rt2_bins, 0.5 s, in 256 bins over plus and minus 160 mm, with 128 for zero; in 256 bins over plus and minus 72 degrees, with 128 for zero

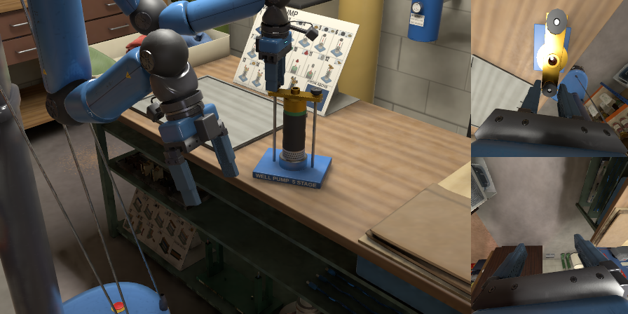R 293 -495 288, 24 -27 -93, 75 66 0, 94. L 548 -5 245, 0 0 -100, -63 -78 0, 35. Base. Camera 155 -1302 794, 19 85 -49, 97 -23 -2

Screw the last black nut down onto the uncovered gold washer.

0 128 128 128 128 128 128 0 128 128 129 128 128 128 205 128 128 128
